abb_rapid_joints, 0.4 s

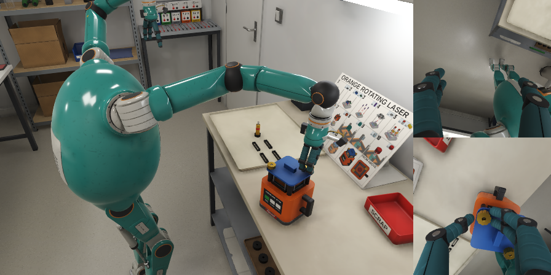R joints 105 21 103 79 84 94 -100, 436 -545 184, 0 0 -100, -93 -36 0, 27, tips 0 -23 145, 12 21 146, -12 22 147. L joints 129 94 -79 114 -51 111 -36, 300 300 391, 0 0 -100, 0 -100 0, 126, tips 0 75 145, 12 -74 147, -12 -74 147. Torso joints 484. Base. Camera -184 -1015 772, 41 73 -55, 86 -51 -3
T_ROB_R: MoveAbsJ [104.5,20.7,103.5,79.0,83.8,94.4,-99.6], vmax, fine, tool0;
T_ROB_R: g_MoveTo 27.3;
T_ROB_R: Set_thumb [0.0,-22.6,145.2];
T_ROB_R: Set_index [11.5,21.5,146.2];
T_ROB_R: Set_middle [-11.5,22.1,146.5];
T_ROB_L: MoveAbsJ [128.9,94.0,-79.0,113.6,-51.0,110.7,-36.2], vmax, fine, tool0;
T_ROB_L: g_MoveTo 126.1;
T_ROB_L: Set_thumb [0.0,75.1,145.4];
T_ROB_L: Set_index [11.5,-74.1,146.5];
T_ROB_L: Set_middle [-11.5,-74.1,146.5];
Set_torso [483.7];
Set_base [0.0,0.0,0.0];

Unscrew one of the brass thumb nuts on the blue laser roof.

T_ROB_R: MoveAbsJ [103.2,20.8,101.9,78.6,85.1,95.8,-47.9], vmax, fine, tool0;
T_ROB_R: Set_thumb [0.0,-22.2,145.1];
T_ROB_R: Set_index [11.5,21.2,146.1];
T_ROB_R: Set_middle [-11.5,22.2,146.5];
